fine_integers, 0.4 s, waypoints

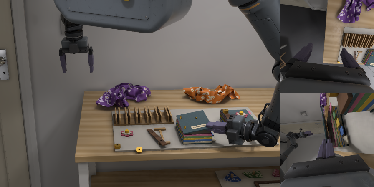R 395 -124 72, 7 99 -14, 11 -15 -98, 3. L 318 397 227, 7 -2 -100, 46 -89 5, 94. Base. Camera -886 -515 731, 82 43 -38, 47 -88 1
39505,-12401,7213,-17176,-369,-1412,290,31807,39686,22677,30146,7391,956,9400,0,0,0

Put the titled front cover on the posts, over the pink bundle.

39504,-12342,7279,-17391,-480,-1537,0,31808,39660,22673,30144,7390,955,9400,-3,14,-3
